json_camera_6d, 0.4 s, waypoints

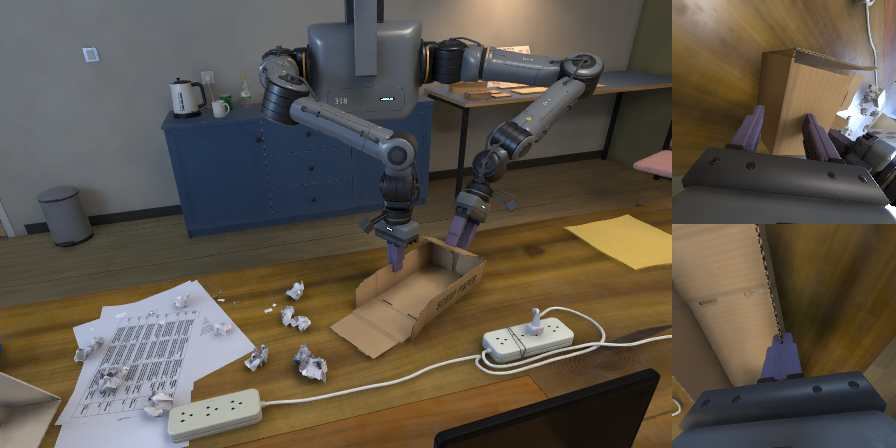R 146 101 1033, 3 90 43, -67 -30 68, 2. L 306 49 1064, -37 93 4, -63 -22 -74, 55. Base. Camera 624, -4 -89 -45
{"right": {"position": [0.146, 0.101, 1.033], "rotation": [-0.741, 0.314, -0.594, -0.671, -0.301, 0.678], "gripper": 0.002}, "left": {"position": [0.306, 0.049, 1.064], "rotation": [0.678, 0.303, -0.670, -0.634, -0.222, -0.741], "gripper": 0.055}, "base": [0.000, 0.000, 0.000]}

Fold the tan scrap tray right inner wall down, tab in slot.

{"right": {"position": [0.142, 0.109, 1.036], "rotation": [-0.740, 0.291, -0.607, -0.672, -0.302, 0.676], "gripper": 0.000}, "left": {"position": [0.301, 0.071, 1.053], "rotation": [0.701, 0.148, -0.698, -0.701, -0.038, -0.712], "gripper": 0.055}, "base": [0.000, 0.000, 0.000]}
